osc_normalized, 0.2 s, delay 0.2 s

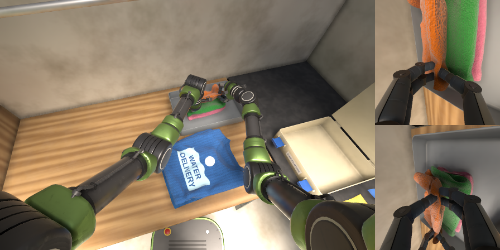R 780 -181 115, 53 27 -81, -72 -37 -59, 2, tips 0 -9 143, 12 10 145, -12 10 145. L 737 -27 104, 66 5 -75, -75 -6 -66, 3, tips 0 9 142, 12 -13 146, -12 -9 144. Base. Head 0 57. Camera 105 -1 860, 54 0 -84, 0 -100 0

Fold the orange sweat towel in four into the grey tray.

[-0.023, -0.008, -0.019, -0.006, 0.011, 0.000, 1.00, 0.000, 0.000, 0.000, 0.000, 0.000, 0.000, 0.000, 0.000, 0.000, -0.021, -0.003, -0.019, 0.009, 0.026, 0.001, 1.00, 0.000, 0.000, 0.000, 0.000, 0.000, 0.000, 0.000, 0.000, 0.000, 0.000, 0.000, 0.000, 0.000, 0.000]
